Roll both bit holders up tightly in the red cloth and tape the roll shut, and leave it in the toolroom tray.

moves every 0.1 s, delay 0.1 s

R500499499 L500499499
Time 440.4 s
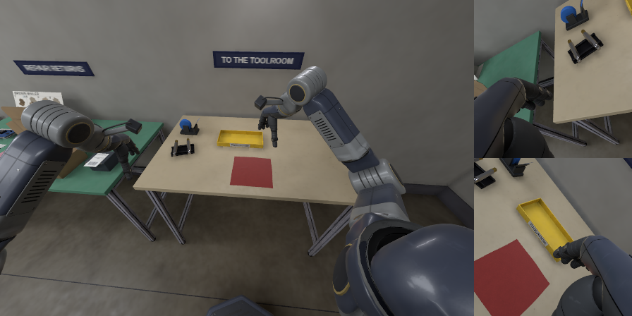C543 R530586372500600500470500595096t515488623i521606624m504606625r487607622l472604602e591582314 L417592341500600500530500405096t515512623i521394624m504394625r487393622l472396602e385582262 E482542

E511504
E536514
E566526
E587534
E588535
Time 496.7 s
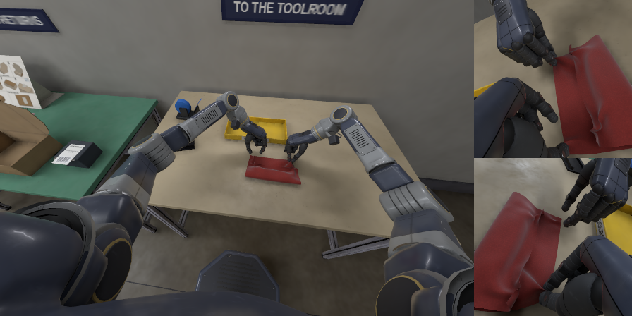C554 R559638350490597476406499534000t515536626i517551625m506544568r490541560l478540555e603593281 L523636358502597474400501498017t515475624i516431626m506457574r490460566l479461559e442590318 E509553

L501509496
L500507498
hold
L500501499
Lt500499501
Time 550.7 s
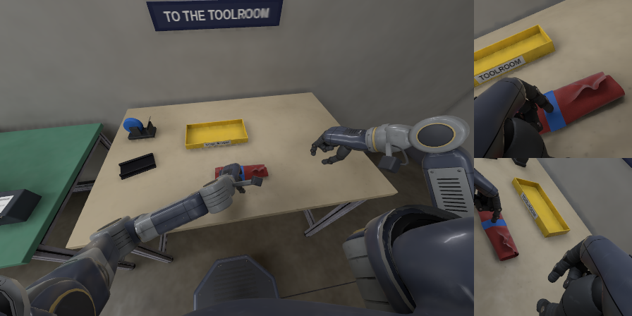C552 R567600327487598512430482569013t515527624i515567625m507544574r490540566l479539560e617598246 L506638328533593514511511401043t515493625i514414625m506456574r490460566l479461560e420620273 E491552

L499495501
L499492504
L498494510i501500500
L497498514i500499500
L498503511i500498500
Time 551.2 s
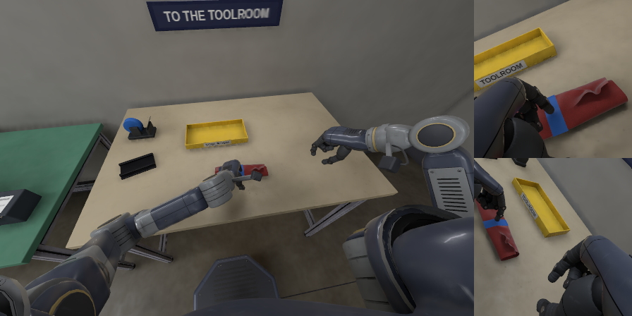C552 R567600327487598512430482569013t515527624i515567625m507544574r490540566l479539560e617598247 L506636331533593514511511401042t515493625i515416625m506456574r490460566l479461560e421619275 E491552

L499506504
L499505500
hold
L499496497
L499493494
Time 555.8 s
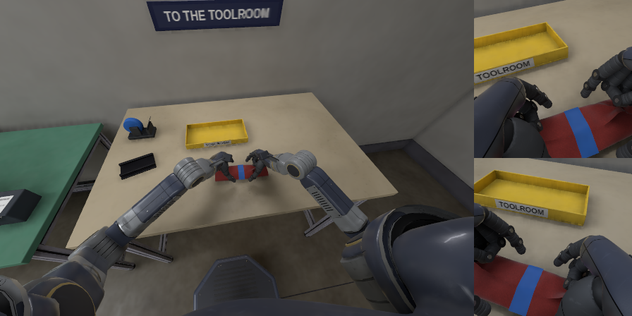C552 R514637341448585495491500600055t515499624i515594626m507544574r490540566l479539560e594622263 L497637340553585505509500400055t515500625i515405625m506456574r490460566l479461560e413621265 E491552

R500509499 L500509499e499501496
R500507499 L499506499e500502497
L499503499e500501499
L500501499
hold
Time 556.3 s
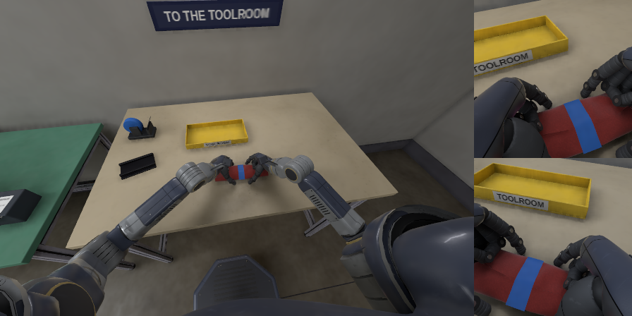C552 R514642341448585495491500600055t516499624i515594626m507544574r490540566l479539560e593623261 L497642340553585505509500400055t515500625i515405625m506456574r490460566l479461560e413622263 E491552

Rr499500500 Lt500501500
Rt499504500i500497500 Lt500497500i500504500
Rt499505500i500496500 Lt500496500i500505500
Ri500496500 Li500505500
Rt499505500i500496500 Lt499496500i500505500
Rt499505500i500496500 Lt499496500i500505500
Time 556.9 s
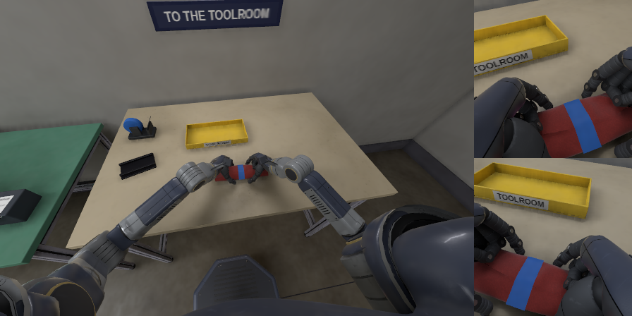C552 R514642341448585495491500600050t516502624i515590626m507544574r490540566l478539560e593623261 L497642340553585505509500400049t516498625i515410625m506456574r490460566l479461560e413622263 E491552

Ri500496500 Lt499496500i500505500
Rt499505500i500496500 Lt499496500i500505500
Rt499505500i500496500 Lt499496500i500505500
Ri500496500 Lt499496500i500505500
Rt499504500i500496500 Lt499496500i500505500
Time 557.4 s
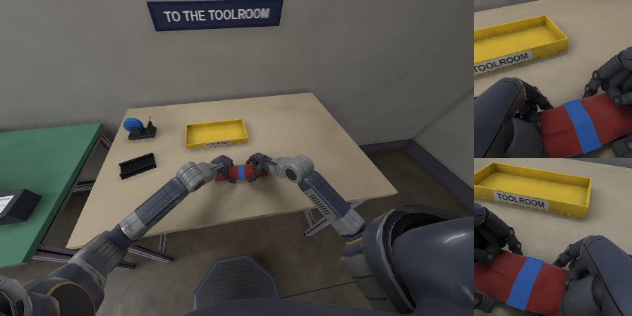C552 R514642341448585495491500600042t516507624i515585626m507544574r490540566l478539560e593623261 L497642340553585505509500400042t516494625i515418625m506456574r490460566l479461560e413622263 E491552

Rt499504500i500496500 Lt499496500i500505500
Rt499504500i500496500 Lt499496500i500505500
Rt499504500i500495500 Lt499496500i500505500
Rt499504500 Lt499496500i500505500
Rt499504500i500495500 Lt499496500i500505500
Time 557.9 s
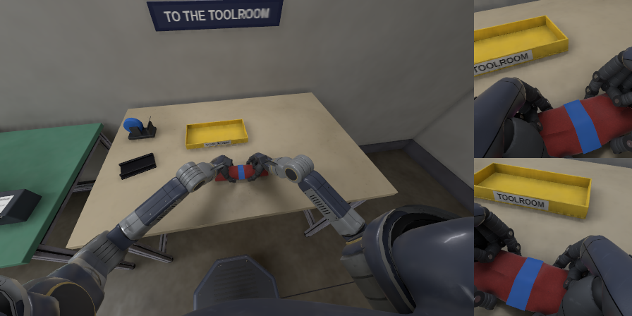C552 R514642341448585495491500600037t516511624i515581626m507544574r490540566l478539560e593623261 L497642340553585505509500400036t516490625i515422626m506456574r490460566l479461560e413622263 E491552

Rt499504500i500495500 Lt499496500i500505500
Rt499504500i500495500 Lt499495500i500506500
Rt499504500i500495500 Li500506500
Rt499504500i500494500 Lt499495500i500507500
Rt499505500i500494500 Lt499495500i500507500
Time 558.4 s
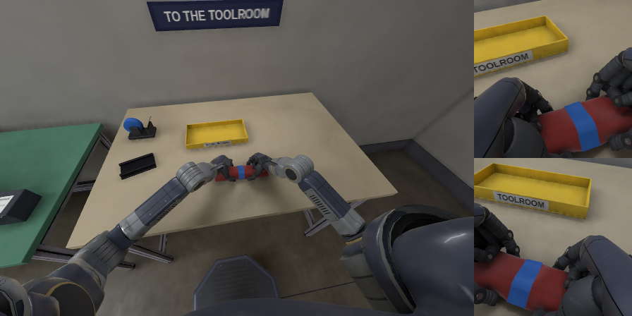C552 R514642341447585495491500600031t516514625i515577626m507544574r490540566l478539560e593623261 L497642340553585505509500400030t516486625i515426626m506457574r490460566l479461560e413622263 E491552

Ri500494500 Li500508500
R500501499t499505500i500493500 Lt500494500i500509499
Ri500492499 Li501511499
R500501499500501500500t499506500i500491499 Lt500497499i500508498
Ri500491499 Lt500491499i501513497m500500499r500500499l500500499
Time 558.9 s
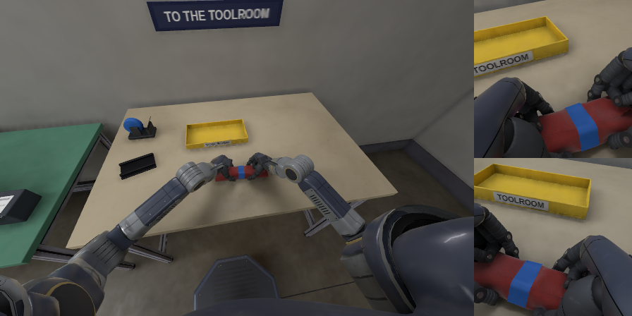C552 R514642342447585495491500600027t516516625i515573626m507544574r490540566l478539560e593623261 L497641340553585505509501400028t515486625i515429627m506457574r490460566l479461560e413622263 E491552

R500501499500500500500t499505499i500494499 Lt501484497i502518495m500500497r500500497l501500497
Rt500512498i501488497m500500498r500501498l501501498 Lt501480497i503521494
Rt500518496i502482495m500500497r501500497 Lm500500497r500500497l501499497
Rt501520496i503481495m500500497l501500497 Lm500500497r500500497l501499497
Rm500500497r500500497l501500497 Lm500500497
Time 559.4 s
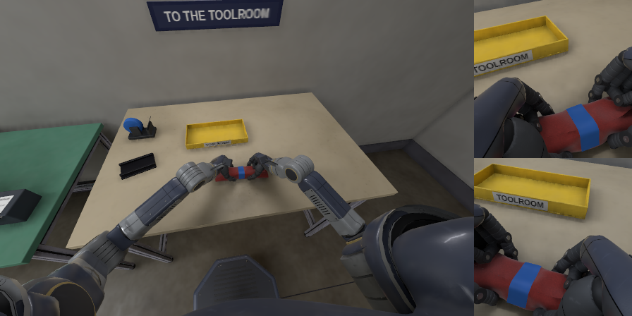C552 R514642342447585496491500600026t516516625i515570626m507544572r490540564l479540558e593623261 L497642340553585505509500400026t516485624i515432626m506456571r490460562l479461556e413622263 E491552

Rm500500497r500500497 Lm500500497r500500497l500500498
Rm500500497r500500497l500500498 Lm500500497l500500498
Rm500500497r500500497l500500498 Lm500500497r500499497l500500498
Rm500500497l500500498 Lm500500497l500499498
Rm500500497r500501497l500501498 Lm500500497
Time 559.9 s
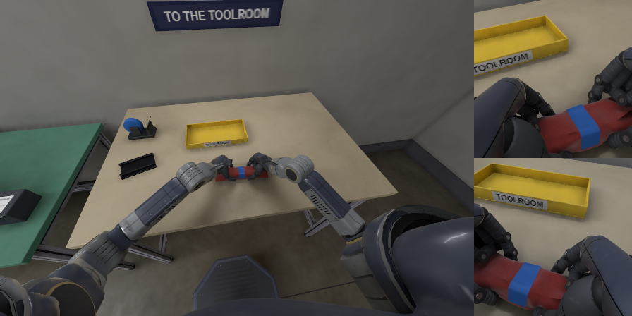C552 R514642342447585495491500600025t516517625i516570626m507544567r490540559l479540554e593623261 L497642340553585505509500400026t516485625i515432626m506456565r491459558l479460552e413622263 E491552

Rm500500497l500501498 Lm500499498r499499499
Rm500500497l500501498 Ll500499499
Rm500501498r499501499 Lm500499499r499499499
Rr499501499l500501499 Lr500499499
Rm500501499 Lr500498499
Rr500501499
hold
Rr500502499
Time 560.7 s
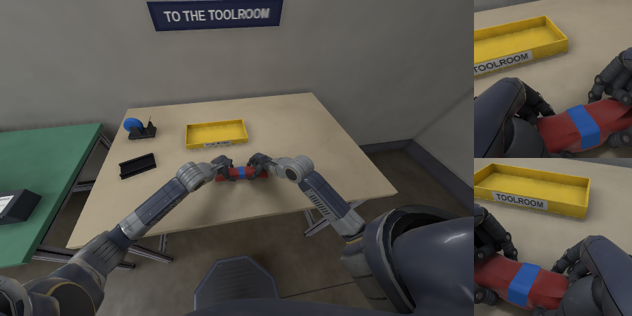C552 R514642342447585495491500600026t516517625i516570626m507545563r490542556l478542551e593623261 L497642340553585505509500400027t516486625i515432626m506455563r490457556l478458551e413622263 E491552

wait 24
R499494499 L500495499
R499487500 L499488500
R498480502 L498481502t500483498i502517496
R497477504e505491520 L497477504t500481497i502518495
R494476511 L494477510i503519495
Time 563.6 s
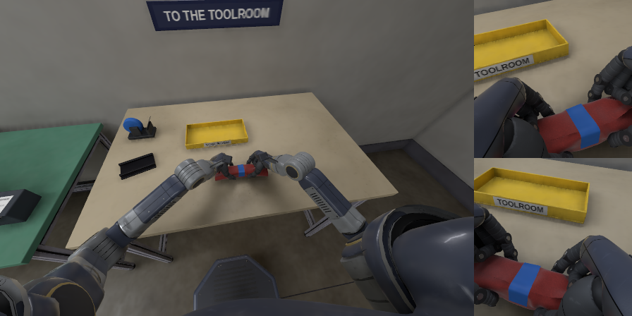C552 R514637342447585495491500600026t515517624i516570626m507545563r490543556l478542551e593622263 L497638341553585505509500400027t515486625i515432626m506455563r490457556l478458551e413620265 E491552

R491477518500499500500 L490478517t501482497i503518495
R487481525 L486480524500499500500t501480497i503519495e492482519
R484484531501499501500 L483483529i503519494e493482518
R482489534501499501500 L481489533501499500500e494484515
R481493536501499500500 L480493536501499500500e496485515
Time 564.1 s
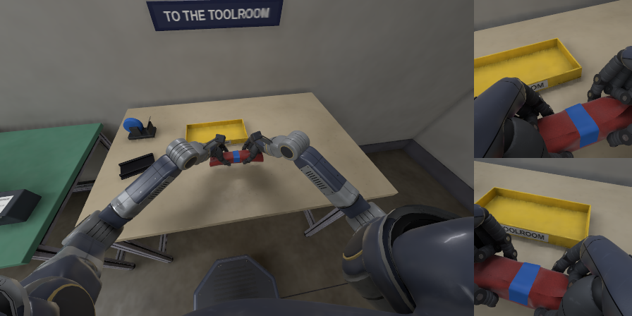C552 R508627353448585495490500599025t515517624i516570626m507545563r490543556l478542551e593614282 L491627352552585505510500400027t516486625i515433626m506455563r490457556l478458551e410612275 E491552

R480496538500499500500 L480496537e498485515
R479497539500499501500 L479497538501498499500e500485515
R479498539501499501500 L479498538e502485515
R480498539501499500500 L479498538501498500500e505485516
R480498538501499500500 L480498538e507484518
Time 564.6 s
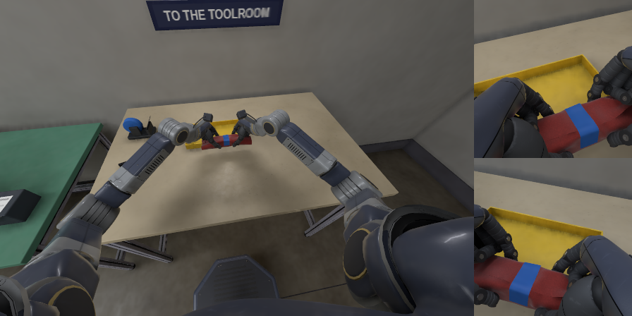C552 R497625375447585493487500599025t514517624i516570626m507545563r490543556l478542551e584605301 L480625373553585506512500401027t516486625i515433626m506455563r490457556l478458551e409604282 E491552

R480498537501499500500 L480498537e509484518
R482500535 L481500533500498500500e511486517
R484503531501499501500 L484503530e512486516
R487506526 L486506525
R490507521 L489507520501499500500
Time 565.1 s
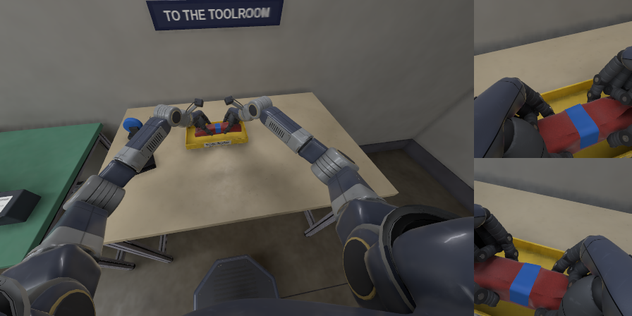C552 R487626395448585492485500599025t514517624i516570626m507545563r490543556l478542551e570595313 L470627393553585507514499401027t515486625i515433626m506455563r490457556l478458551e414595291 E491552

R495504511 L494504510
R499500502 L498500502
hold
R501498498500500500500
R501499498
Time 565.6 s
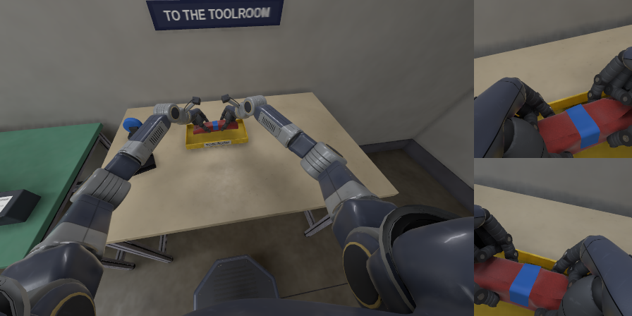C552 R484629401447585493485499599025t514517624i516569626m507545563r490543556l478542551e563593316 L467629399553585508515500401027t515486625i515433626m506455563r490457556l478458551e417594294 E491552

hold
hold
L501498498
R501498498
hold
hold
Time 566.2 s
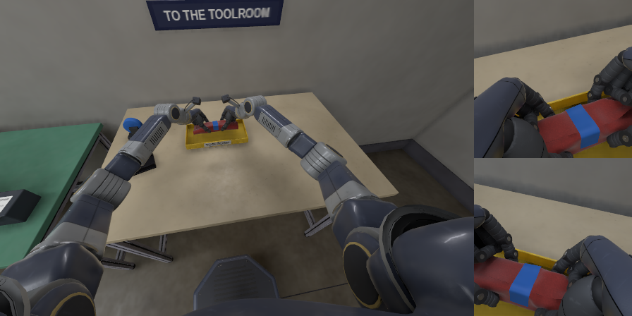C552 R484629401447585492485499599025t514517624i516569626m507545563r490543556l478542551e563593316 L467629399553585508515500401027t515486625i515433626m506455563r490457556l478458551e417594294 E491552

hold
hold
hold
R501498498
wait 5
R501507497 L501507497
R501515496 L501515496
R501518496 L501518496
R501515496 L500515496
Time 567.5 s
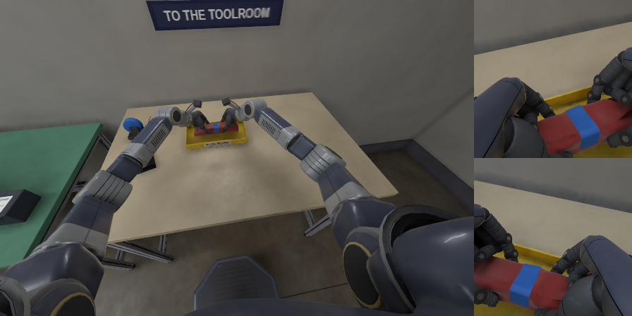C552 R484634401447585492485499599025t514517624i516569626m507545563r490543556l478542551e563596315 L467634398553585508515500401027t515486625i515433626m506455563r490457556l478458551e418596293 E491552

R501512497 L500512497
R500508498 L500509498
R500507498 L500507498
R501506498 L500505498
L500504498
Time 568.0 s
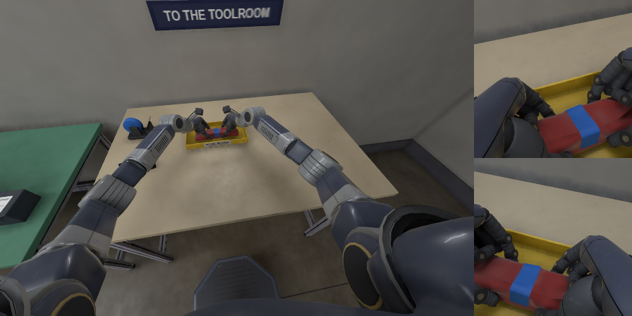C552 R484640400447585492485499599025t514517624i516569626m507545563r490543556l478542551e562598314 L467640398553584508515500401027t516486625i515433626m506455563r490457556l478458551e419599292 E491552

R500500498 L500503498500501501500
hold
L500502498500500500500
hold
R500501498 L500503498
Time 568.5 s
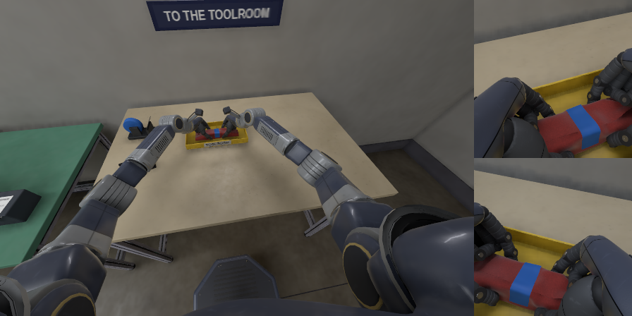C552 R484641400447585492485500599025t515517624i516570626m507545563r490543556l478542551e561598314 L467640398553585508514501401027t517486625i515433626m506455563r490457556l478458551e420599292 E491552

Rt501512498i500490497m500499503r500499502l500500501 Lt499486498i501510497m500500503r500501502l500501501
Rt501500500i499504500m500498507r500498505l500499503 Lt499497500i500494500m500501506r500501504l501502506
Rt500492500i499514500m500499507r500496507l501497506 Lt498505500i500483500m500502507r500504507l501502505
Rt500489500i500515500m500499508r500498507l501498507 Lt498507500i500482500m500501508r500502507
Rt499489500i500515499m500500506 Lt498508499i500484499m500500506r500501505l500500502
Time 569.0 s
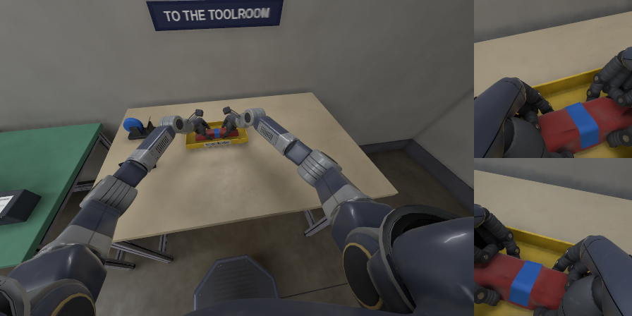C552 R484641400447585492485500599034t516513624i515581626m507543570r490540563l479539557e561599314 L467641398553585508515500401035t516488625i515419626m506457570r490460563l479461556e420599292 E491552

R500500499t499492500i500509499r500501503l500500502 Lt498507499r500499503
Rt499494500i500503500r500500502l500500501 Li500499500r500500502l500500502
Ri500498501 Li500502500l500500502
Ri500496501 Li500503500
Rt498499500i500497500 Li500502500
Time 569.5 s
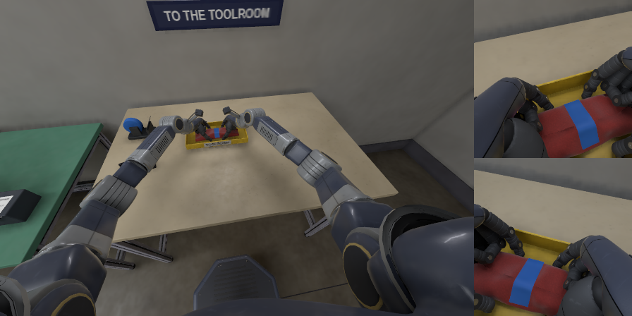C552 R484641400447585492485500599046t516505624i515587626m507543574r490540566l479539559e561598314 L467641398553585508515500401044t515494624i515414625m506456574r490460566l478461559e420599292 E491552

Rt499505500i500497500m500500499r500500499 Lt498500500l501500501
Rt500512500i501491500m500500497r500500497l500500498
R501497499t500519499i501485499l501500497e501495502 L500497499
R501493499t500518499i501485499m500500497r500500497 L499493499t498499501
R502487499t499494500i499507500m500500502r500500502l500500502 L499487499t500499501
R503483498t499489500i499511500r500500502l500500502 L498482498t501498500
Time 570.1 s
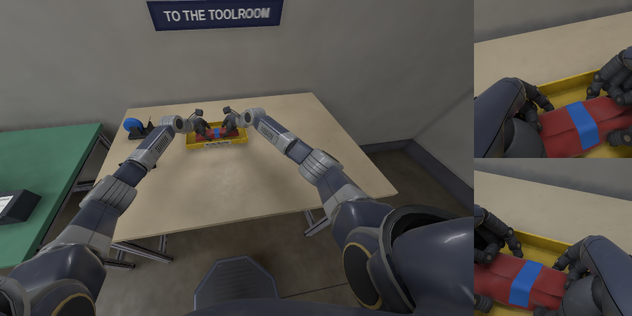C552 R485640400447585492485500599027t516517624i516576625m507543571r490540563l479539557e562597314 L467640398553585508515500401043t514494624i515415625m506456574r490460566l479461559e419599292 E491552

R505479498i499513500 L496478496
R507476496t500495500i500504500r500500501l500500501 L493476493t501499500e489491500
R514470492t500499500 L489471488
R520465487t500501500i500498500 L484465482
R525463481 L481462475
